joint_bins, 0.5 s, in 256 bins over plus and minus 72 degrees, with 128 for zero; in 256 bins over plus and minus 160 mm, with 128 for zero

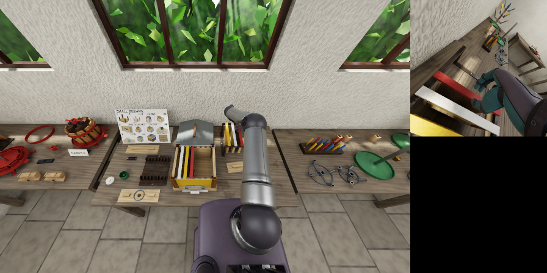R joints 8 83 20 43 116 -69 -63, 713 -123 944, 0 0 -100, -1 -100 0, 23, tips 14 28 124, 23 66 125, 6 66 126, -10 41 66, -21 40 59. Torso joints 881. Base. Head 0 52. Camera 19 154 1759, 61 0 -79, 0 -100 0

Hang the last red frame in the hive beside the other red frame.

127 133 128 124 127 129 129 62 128 128 128 128 128 128 128 128 128 128 128 128 128 128 128 128 128 128 128 128 128
